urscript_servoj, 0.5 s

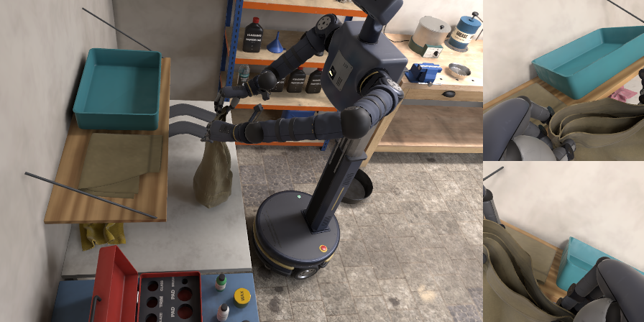R joints 38 9 -49 110 -14 -85 64, 592 -5 1219, 47 15 -87, 88 -20 44, 0, tips 15 35 125, 20 50 126, 3 47 126, -12 47 122, -27 49 109. L joints 111 38 -136 89 -5 10 134, 635 119 1220, 2 -44 -90, -85 46 -25, 0, tips 23 -55 118, 21 -71 125, 5 -41 122, -12 -55 122, -27 -87 110. Torso joints 935. Base. Camera 955 1093 2204, -28 -62 -73, -95 28 13
servoj([0.6591, 0.1654, -0.8590, 1.9129, -0.2465, -1.4884, 1.1167]) # right
rq_move(255) # right
set_thumb([0.015, 0.035, 0.125]) # right
set_index([0.020, 0.050, 0.126]) # right
set_middle([0.003, 0.047, 0.126]) # right
set_ring([-0.012, 0.047, 0.122]) # right
set_little([-0.027, 0.049, 0.109]) # right
servoj([1.9293, 0.6673, -2.3664, 1.5481, -0.0864, 0.1796, 2.3443]) # left
rq_move(255) # left
set_thumb([0.023, -0.055, 0.118]) # left
set_index([0.021, -0.071, 0.125]) # left
set_middle([0.005, -0.041, 0.122]) # left
set_ring([-0.012, -0.055, 0.122]) # left
set_little([-0.027, -0.087, 0.110]) # left
set_torso([0.935])
set_base([0.000, 0.000, 0.0000])

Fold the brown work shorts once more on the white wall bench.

servoj([0.6901, 0.0955, -0.9171, 2.1367, -0.3373, -1.7503, 1.0556]) # right
set_thumb([0.017, 0.055, 0.118]) # right
set_index([0.020, 0.038, 0.121]) # right
set_middle([0.004, 0.042, 0.123]) # right
servoj([2.1838, 0.8174, -2.4656, 1.7959, -0.1123, 0.2232, 2.3427]) # left
set_thumb([0.019, -0.070, 0.109]) # left
set_index([0.021, -0.059, 0.121]) # left
set_middle([0.005, -0.036, 0.119]) # left
set_little([-0.028, -0.088, 0.110]) # left
set_base([0.000, 0.000, 0.0001])
